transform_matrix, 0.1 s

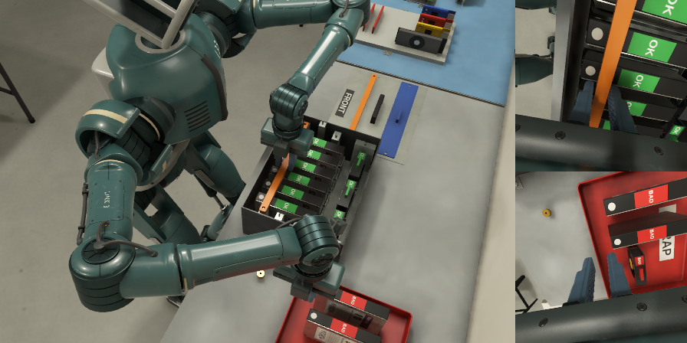R 463 -303 190, 0 0 -100, 100 -1 0, 18. L 309 12 122, 0 0 -100, 100 -1 0, 21. Base. Camera 514 -627 1017, -23 54 -81, 92 39 -1
right matrix: 0.012 1.000 -0.005 0.463 1.000 -0.012 0.000 -0.303 -0.001 -0.005 -1.000 0.190; gripper: 0.018
left matrix: 0.008 1.000 0.004 0.309 1.000 -0.008 -0.004 0.012 -0.004 0.004 -1.000 0.122; gripper: 0.021
base: 0.000 0.000 0.000

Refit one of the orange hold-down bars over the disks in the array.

right matrix: 0.012 1.000 -0.005 0.464 1.000 -0.012 -0.001 -0.303 -0.001 -0.005 -1.000 0.189
left matrix: 0.007 1.000 -0.001 0.309 1.000 -0.007 -0.003 0.012 -0.003 -0.001 -1.000 0.124; gripper: 0.034
